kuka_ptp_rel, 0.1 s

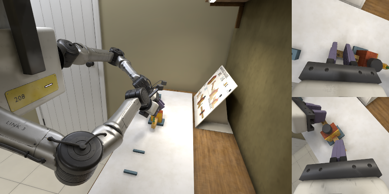R joints 64 -3 -82 87 -137 56 29, 483 250 125, 33 64 -69, 89 -46 0, 0. L joints 47 76 -72 121 27 -55 -107, 489 405 82, 68 10 -73, 15 -99 0, 20. Torso joints 377. Base. Camera 603 -438 526, -22 88 -42, 97 25 3

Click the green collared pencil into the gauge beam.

R: PTP_REL {A1 0.00, A2 0.05, A3 0.01, A4 -0.05, A5 0.05, A6 -0.07, A7 -0.08}
